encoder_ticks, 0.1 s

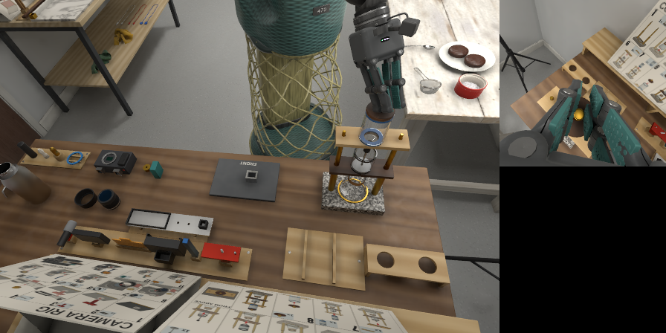R joints 135 41 56 122 76 60 81, 741 -118 403, 64 4 -76, 6 -100 0, 15. Torso joints 618. Camera 1103 -476 846, -57 9 -81, 30 95 -11
3581,2514,2688,3432,2915,2732,2965,15,618

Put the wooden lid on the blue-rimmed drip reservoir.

3580,2513,2687,3431,2914,2731,2966,35,618
